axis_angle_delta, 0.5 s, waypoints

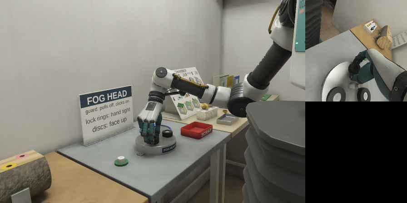R 441 -303 916, 1 0 -100, 20 98 0, 38, tips 16 20 125, 24 72 125, 7 73 126, -10 42 56, -22 41 51. Camera 228 472 1234, 26 -94 -21, -97 -26 -3

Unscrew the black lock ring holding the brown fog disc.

position: 0.0 0.0 0.0; rotation: 0.00 0.00 -1.00 48.1; gripper: 4.7; thumb: -0.1 -0.4 0.0; index: -0.1 0.5 0.0; middle: 0.0 0.5 0.0; ring: 0.0 -0.2 0.7; little: 0.1 -0.2 0.6
